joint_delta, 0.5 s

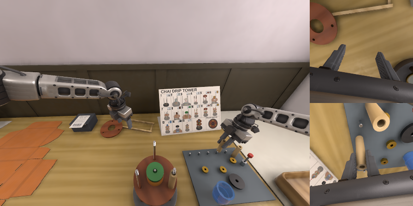R joints 86 38 -110 60 -60 71 -101, 524 -249 85, -14 30 -94, -91 -42 0, 19. L joints 107 51 -120 100 -88 66 27, 483 260 163, 14 0 -99, -35 -94 -5, 67. Torso joints 456. Base. Camera 127 19 550, 82 18 -54, 21 -98 0

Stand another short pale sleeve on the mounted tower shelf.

R576546504655481513609492 B500500500
